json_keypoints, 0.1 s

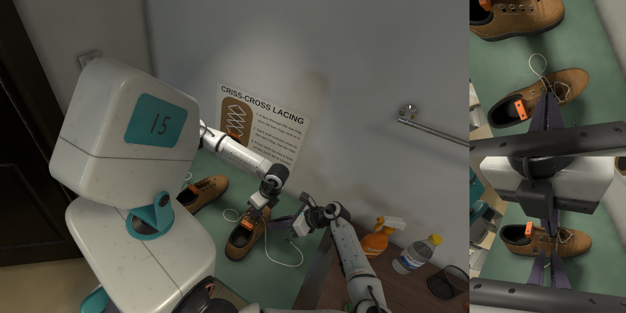R 458 -113 117, -19 62 -76, 98 12 -14, 12. L 450 -39 110, 1 16 -99, 100 -4 1, 4. Base. Camera -52 -315 924, 56 46 -68, 70 -71 9
{"right": {"points": [480.3, -188.2, 207.7, 442.0, -115.4, 118.9, 473.6, -111.4, 114.3]}, "left": {"points": [448.8, -58.5, 228.3, 462.2, -39.5, 109.9, 438.7, -38.5, 109.8]}, "base": [0.0, 0.0, 0.000]}

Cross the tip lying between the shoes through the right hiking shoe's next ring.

{"right": {"points": [477.1, -178.0, 199.2, 439.3, -104.8, 110.5, 470.9, -101.0, 106.0]}, "left": {"points": [448.5, -52.4, 226.8, 458.5, -43.8, 107.1, 438.5, -44.9, 107.1]}}
